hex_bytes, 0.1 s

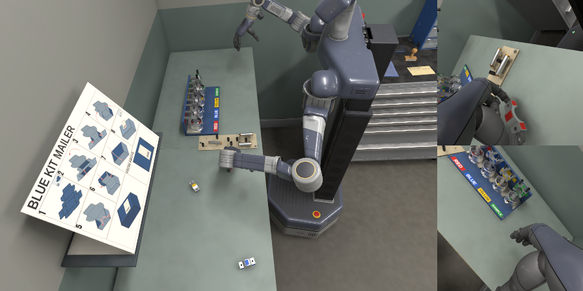R 87 832 1410, 25 97 6, -94 26 -23, 96, tips 15 -12 123, 21 106 124, 4 106 125, -13 107 122, -28 104 102. L -35 1049 753, -23 97 9, -37 0 -93, 35, tips 15 -12 124, 15 -80 125, 7 -44 63, -10 -42 56, -22 -41 51. Base. Camera 1074, -7 77 64, 100 9 0

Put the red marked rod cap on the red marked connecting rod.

80080080080080080000080080080080080080080080080080080080080080080072A77C7987F48017BDCC1800800800800800800800800800800800800800800800800800800
